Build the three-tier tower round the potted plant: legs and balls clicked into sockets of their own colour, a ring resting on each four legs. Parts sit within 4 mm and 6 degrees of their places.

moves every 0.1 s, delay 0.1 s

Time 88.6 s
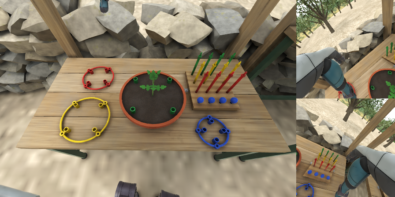C558 R614538312501600501519499598119t521486652i530630654m506630655e668551215 L475537360500600499481499402119t522514652i530370654m506370654e367528311 E511557

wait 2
R500501500 L500501500
Re500497496 Le499498499
hold
Re500492493 Le498495497
Re500491491 Le498495497
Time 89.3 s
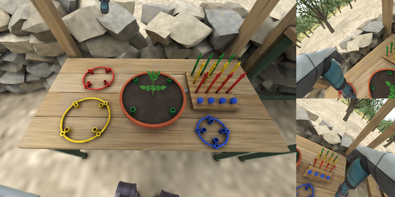C558 R614539313501600501519499598119t521486652i530630654m506630655e668551214 L475539360500600499481499402119t522514652i530370654m506370654e366528311 E511557

Re501488489 Le497492496
Re501488489 L500502500e497493496
R500501500e500487488 Le497492496
Re500484486 Le497490495
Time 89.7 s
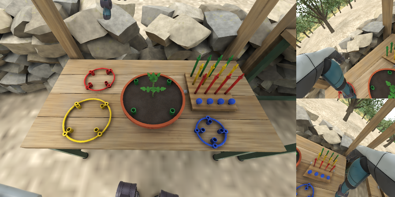C558 R614544314501600500519499598119t521486652i530630654m506630655e668551211 L476543361500600499481499402119t522514652i530370654m506370654e365529310 E511557

Re500482485 Le497490495
Re501481485 Le497490495
Re500481486 Le497489495
R500501500e500479485 Le497488495
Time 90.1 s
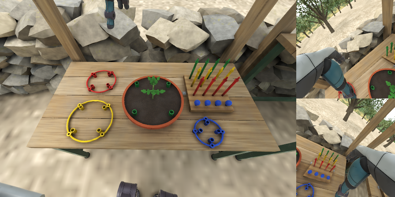C558 R614551316501600500519499598119t521486652i530630654m506630655e669551207 L476551363500600499481499402119t522514652i530370654m506370654e364533310 E511557

Re500476484 Le497486494
Re500475484 L500502500e496486494
Re500475485 Le497486494
Re500474486 Le497486494
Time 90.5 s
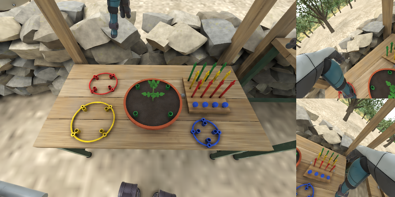C558 R615561318501600500519499598119t521486652i530630654m506630655e669551203 L476560365500600499481499402119t522514652i530370654m506370654e364536310 E511557

R500501500e500475487 Le497485494
Re500478489 Le498487495
Re499481491 Le498489495
Re499478490 Le498487495
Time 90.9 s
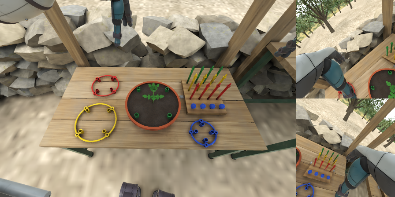C558 R615570320501600500519499598119t521486652i530630654m506630655e669550201 L477569367500600499481499402119t522514652i530370654m506370654e363539310 E511557

Re499477491 Le498484494
Re499478491 Le498484494
Re499479492 L500501500e499484494
R500500499e499480493 Le499484494
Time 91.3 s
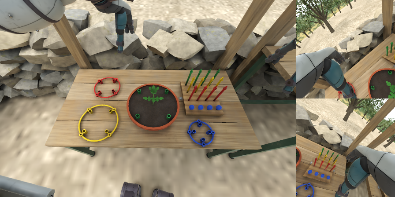C558 R616579323501600500519499598119t521486652i530630654m506630655e669551201 L477579370500600499481499402119t522514652i530370654m506370654e363543311 E511557

Re498483494 Le499485494
Re498483495 L500500500e500484494
Re498483495 Le500483494
Re498486496 Le500484494
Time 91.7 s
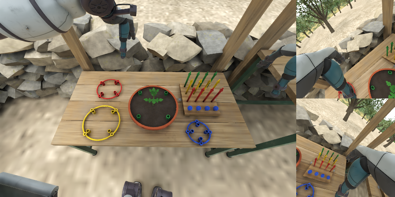C558 R617589327501600500519499598119t521486652i530630654m506630655e669554202 L478589374500600499481499402119t522514652i530370654m506370654e363546312 E511557

R499500500e497488496 L500500500e501485494
Re497487496 Le501483493
R500499500e496487496 Le501481492
Re496489496 L500500499e502480491
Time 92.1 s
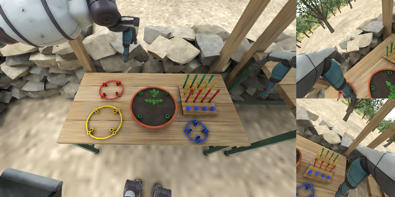C558 R618599332501600501519499598119t521486652i530630654m506630655e669559206 L479598380500600499481499402119t522514652i530370654m506370654e365548315 E511557

Re496491496 Le502483492
R500499500e497493497 L500499500e502487494
Re497496498 Le501491496
Re498496498 L500498501e501492496
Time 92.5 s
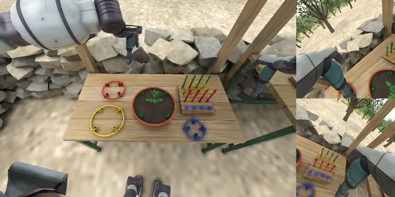C558 R619608339501600500519500598119t521486652i530630654m506630655e669564212 L480607386500600499481499402119t522514652i530370654m506370654e367551319 E511557

R500497500 Le501493497
R500498499 L500498500
hold
hold
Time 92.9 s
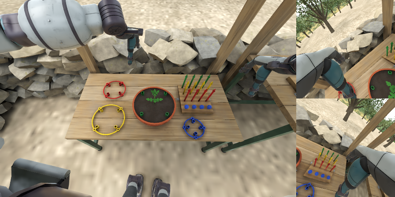C558 R619610341501600500519500598119t521486652i530630654m506630655e669566214 L481609388500600499481499402119t522514652i530370654m506370654e368552321 E511557

L500497500
hold
hold
hold
E492488
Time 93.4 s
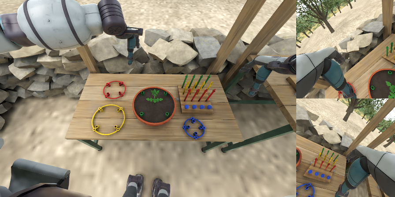C558 R619609341501600500519499598119t521486652i530630654m506630655e669566214 L481609388500600499481499402119t522514652i530370654m506370654e368552320 E511557

E478469
E467452
E467453
hold
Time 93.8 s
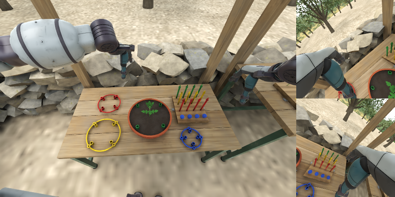C550 R607612351501600501509499600119t521486652i530630654m506630655e670569229 L465612384500600499491499400119t522514652i530370654m506370654e359555304 E505549

hold
hold
hold
hold
hold
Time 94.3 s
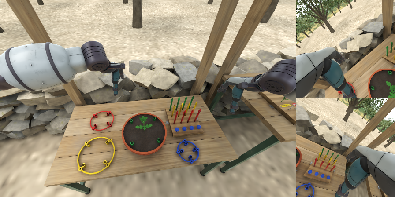C546 R603613354501600501505499600119t521486652i530630654m506630655e670570235 L459613382500600499495499400119t522514652i530370654m506370654e356556298 E503546

hold
Rm500499500
Ri498500500m500485501
Ri495500500m500447484
Ri493500499m502430455
Ri494500499m503447446
Rm502478461
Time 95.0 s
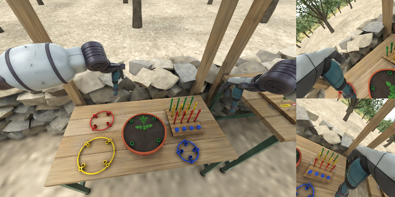C546 R603613354501600501505499600091t521486652i524629653m507565624e670570235 L459613382500600499495499400119t522514652i530370654m506370654e356556298 E503546

Rm501495483
Rm500498492
Rm500500494
hold
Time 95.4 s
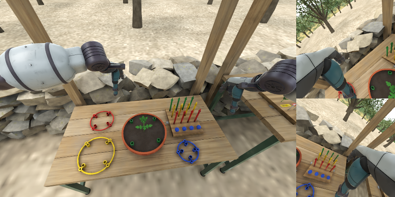C546 R603613354501600501505499600085t521486652i522629653m508554596e670570235 L459613382500600499495499400119t522514652i530370654m506370654e356556298 E503546

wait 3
Li502500500m501500500
Li503500500m502500500
Li503500500m503500500
hold
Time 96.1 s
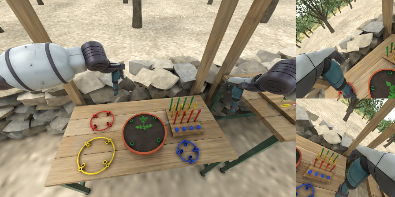C546 R603613354501600501505499600086t521486652i522629653m508555593e670570235 L459613382500600499495499400119t522514652i532371654m507370654e356556298 E503546

hold
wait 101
R500500500500500501500
R498501500
R496502501499500503500
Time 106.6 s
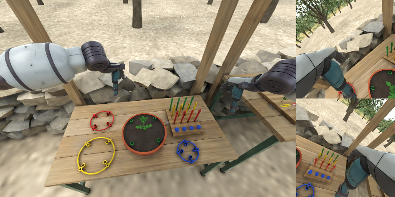C546 R602613354500600501505499600086t521486652i522629653m508555593e670570235 L459613382500600499495499400119t522514652i533371654m509370654e356556298 E503546

R492502501499500505500
R489503501499501507500
R486504501498501509500e498502502
R483504501498501511500e498502503
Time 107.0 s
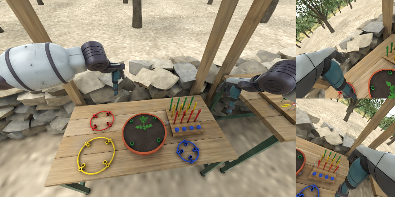C546 R598615355491600498506502600086t521486652i522629653m508555593e669572236 L459613382500600499495499400119t522514652i533371654m509370654e356556298 E503546

R480503502498501513500e498502503
R476507500496501515500e498506504
R474501502496502517500e498505504
R472500503496503519500e497507505
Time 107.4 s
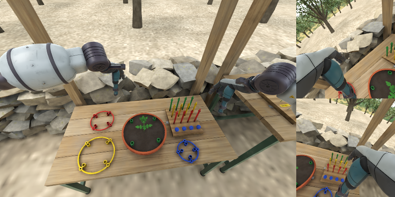C546 R587616356471596495507508599086t521486652i522629653m508555593e668574238 L459613382500600499495499400119t522514652i533371654m509370654e356556299 E503546

R470500503495504521500e497507505
R468497503494504523500e498505505
R468493505493505525500e497506506
R468491507493506527500e496509506
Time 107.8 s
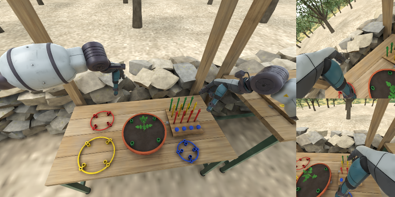C546 R573615357442581490508518598086t521486652i522629653m508555593e667577241 L459614382500600499495499400119t522514652i533371654m509370654e356556299 E503546

R469487509492507528500e496510506
R471485511491509529500e496509507
R473481514490510530500e496509508
R477479517488511532500e495510508
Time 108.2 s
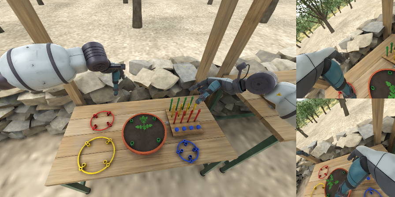C546 R559607361414550490509534594086t521486652i522629653m508555593e665580244 L459613382500600499495499400119t522514652i533371654m509370654e356556299 E503546

R482477521487512533500e494510508
R487477525486513533500e494511508
R492478528485514534500e493511509
R498480532483516534500e493512509
